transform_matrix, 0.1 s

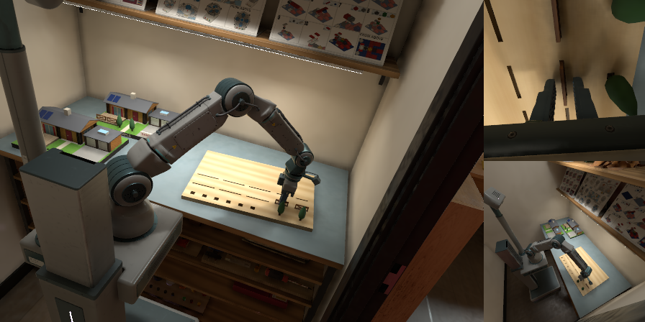R 452 -418 41, 0 9 -100, -100 -9 -1, 21. Base. Camera -570 -437 854, 82 17 -55, 29 -94 15
matrix: 0.095 -0.995 0.002 0.452 -0.992 -0.095 0.089 -0.418 -0.088 -0.010 -0.996 0.041; gripper: 0.021
base: 0.000 0.000 0.000

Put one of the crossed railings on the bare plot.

matrix: 0.095 -0.995 0.003 0.453 -0.992 -0.095 0.087 -0.418 -0.086 -0.011 -0.996 0.036
